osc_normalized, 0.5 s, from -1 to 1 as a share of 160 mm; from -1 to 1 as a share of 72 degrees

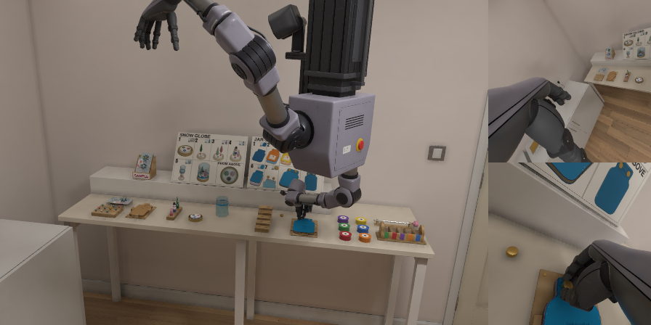R 382 -427 891, 0 1 -100, 18 -98 -1, 9, tips 14 35 124, 21 58 125, 5 59 125, -12 43 56, -28 40 51. L 293 484 1753, 0 0 -100, -100 0 0, 96, tips 15 12 123, 26 -105 124, 5 -106 125, -16 -106 122, -40 -102 103. Base. Camera -720 1244 1783, 64 -71 -29, -74 -67 2

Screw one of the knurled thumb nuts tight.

[-0.001, -0.007, 0.000, -0.003, -0.003, -0.767, 1.00, 0.004, 0.019, -0.015, 0.000, -0.007, -0.006, 0.000, -0.011, -0.010, 0.000, 0.000, 0.000, 0.000, 0.000, 0.000, 0.000, 0.000, 0.000, 0.000, 0.000, 0.000, -1.00, 0.000, 0.000, 0.000, 0.000, 0.000, 0.000, 0.000, 0.000, 0.000, 0.000, 0.000, 0.000, 0.000, 0.000, 0.000, 0.000, 0.000, 0.000]
